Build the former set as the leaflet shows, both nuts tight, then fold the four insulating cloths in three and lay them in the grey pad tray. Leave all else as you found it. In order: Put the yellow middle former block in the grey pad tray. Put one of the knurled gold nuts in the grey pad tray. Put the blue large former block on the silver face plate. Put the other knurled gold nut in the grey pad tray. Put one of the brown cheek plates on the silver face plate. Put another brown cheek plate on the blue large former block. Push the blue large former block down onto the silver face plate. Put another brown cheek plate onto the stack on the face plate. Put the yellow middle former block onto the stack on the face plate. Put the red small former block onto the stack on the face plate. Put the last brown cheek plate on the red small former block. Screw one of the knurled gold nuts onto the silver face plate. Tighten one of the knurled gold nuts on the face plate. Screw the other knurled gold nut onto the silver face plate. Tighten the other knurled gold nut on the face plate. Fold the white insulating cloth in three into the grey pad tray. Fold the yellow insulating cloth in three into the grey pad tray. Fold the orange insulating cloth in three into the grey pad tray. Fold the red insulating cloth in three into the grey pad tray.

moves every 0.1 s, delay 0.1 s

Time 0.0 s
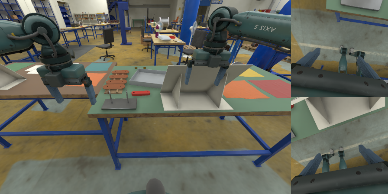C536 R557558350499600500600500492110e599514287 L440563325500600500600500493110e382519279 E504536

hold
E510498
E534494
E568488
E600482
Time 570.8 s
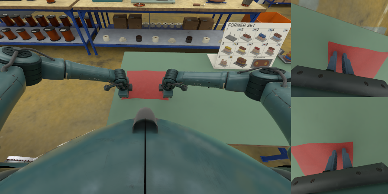C555 R529643352500596526499526404015e589562302 L470644353501596527501473596015e416549308 E500555

R501502482 L499502482
R500502487 L499502487
R500502492 L499502492
hold
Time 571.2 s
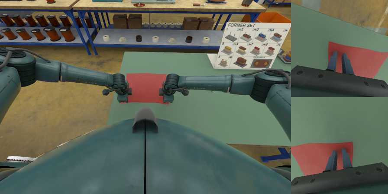C555 R529643346500596526499526404015e592562300 L470644347501596527501473596015e413549307 E500555

hold
hold
R501496498 L500496498
R501490500 L499490500
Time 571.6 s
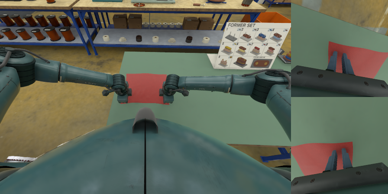C555 R529643345500596526499526404015e592562300 L470644346501596527501473596015e413549307 E500555

R500483506496501500500 L499483506496500500500
R500481510492501500500 L500481511492500500500
R501480515490500500500 L500480514490500500500
R501482517490500500500 L500482516489500501500
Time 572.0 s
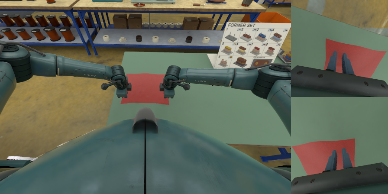C555 R530636348501598518499518402016e592559301 L470637349500598518501482598015e413545307 E500555

R500485518490500500500 L501485518489500501500
R500488518490500500500 L501488518490500500500
R500493516492500500500 L500493515493500499500
R500498511495500500500 L500498511496500500500
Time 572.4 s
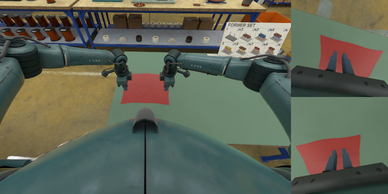C555 R530630356500600503499503400016e585555305 L470630357500600503501497600015e418544310 E500555

R500500506 L500500506498500500500
hold
hold
hold
R501506499500501500535 L500506501500501500535
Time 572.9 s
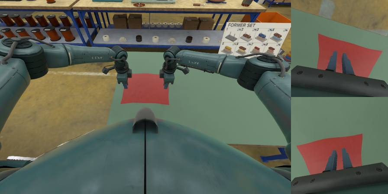C555 R530630358500600500499500400016e582555307 L470630359500600500501500600015e421545310 E500555

R501512499500502500500 L500512503500502500500
R500518499500502500500 L501518504500502500500
R500522499 L501522503
R500523500500501500500 L500523501500501500500
